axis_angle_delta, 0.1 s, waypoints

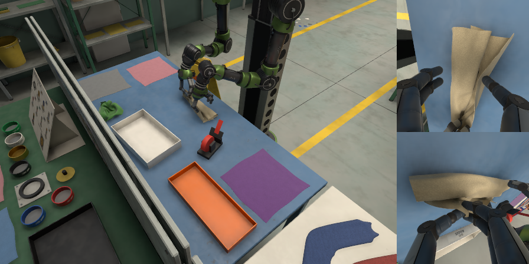R 435 -68 57, 29 55 -78, -43 80 41, 0, tips 0 -4 141, 12 6 144, -12 6 144. L 419 58 45, -24 -8 -97, 97 2 -24, 72, tips 0 45 145, 12 -45 147, -12 -44 147. Base. Camera 1062 915 944, -40 -57 -72, -80 60 -3

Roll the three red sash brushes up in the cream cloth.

right position: 0.1 0.0 0.0; rotation: -0.74 0.47 0.49 0.3; thumb: 0.0 1.1 -0.5; index: 0.0 -1.0 -0.5; middle: 0.0 -0.9 -0.5
left position: 0.5 -0.7 -0.2; rotation: -0.73 0.37 -0.57 1.7; gripper: 6.3; thumb: 0.0 -0.8 0.0; index: 0.0 0.7 0.0; middle: 0.0 0.7 0.0
base: 0.0 0.0 0.0
